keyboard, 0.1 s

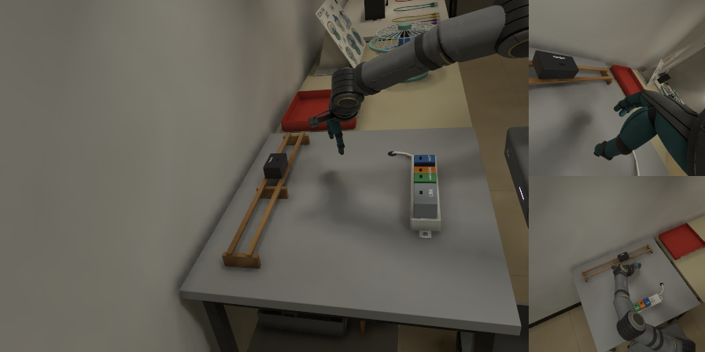R 90 496 934, 1 100 8, -10 -8 99, 62, tips 13 2 104, 18 76 106, 3 76 105. Base. Camera 1399, -9 51 85, 98 18 0

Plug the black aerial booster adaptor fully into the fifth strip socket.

> a14 f2 w5 q7
